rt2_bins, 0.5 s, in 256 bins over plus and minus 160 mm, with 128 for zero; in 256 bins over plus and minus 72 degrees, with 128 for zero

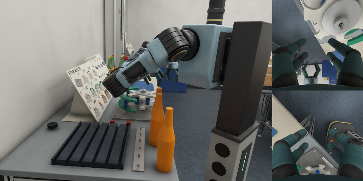R 462 -308 123, -2 -3 -100, -99 -14 2, 45, tips 19 -31 131, 19 31 131, -19 31 131, -19 -31 131. L 385 -28 164, 18 -42 -89, 91 41 -1, 46, tips 19 31 131, 19 -31 131, -19 -31 131, -19 31 131. Base. Camera -345 778 426, 71 -65 -29, -67 -75 4

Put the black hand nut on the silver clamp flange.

0 128 128 128 128 128 128 151 128 128 128 128 128 128 128 128 128 128 128 128 142 221 128 133 135 156 150 128 128 128 128 128 128 128 128 128 128 128 128 128 128 128
